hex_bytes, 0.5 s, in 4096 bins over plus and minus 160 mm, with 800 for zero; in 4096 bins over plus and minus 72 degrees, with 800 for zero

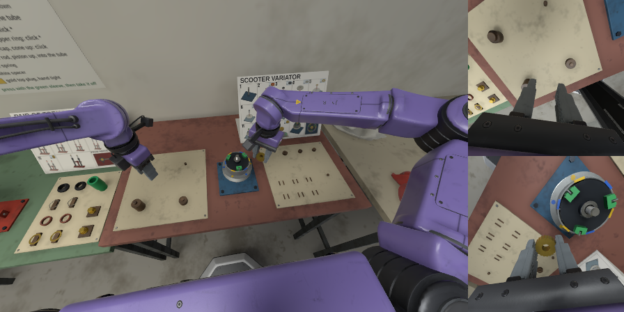R 97 457 349, 1 100 0, -86 1 52, 32. L -269 428 264, 0 100 0, 87 0 -50, 34. Base. Head -9 53. Camera 604, 0 80 61, 100 0 0

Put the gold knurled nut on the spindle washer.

959AD071B7FE8065FCC34800800800800800800A27800800800800800
